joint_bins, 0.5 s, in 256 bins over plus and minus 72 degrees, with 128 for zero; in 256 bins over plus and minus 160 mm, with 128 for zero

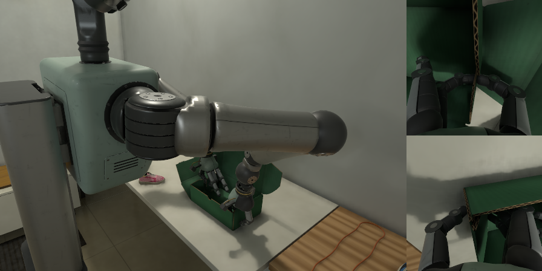R joints 86 31 -123 105 -44 -14 68, 473 -104 31, 11 19 -97, -2 98 19, 37, tips 0 -21 143, 23 34 146, 0 34 146, -23 33 146. L joints 85 29 -117 91 -51 -4 61, 532 128 34, 5 -15 -99, 0 99 -15, 0, tips 0 12 128, 23 -87 141, 0 -4 130, -23 -89 140. Torso joints 812. Base. Camera -161 -653 702, 59 71 -38, 78 -63 2

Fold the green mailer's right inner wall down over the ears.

128 124 128 126 123 126 132 23 128 134 127 128 123 128 128 123 128 128 123 127 128 128 128 128 128 128 128 0 128 128 128 128 128 128 128 128 128 128 128 128 128 128 128 128
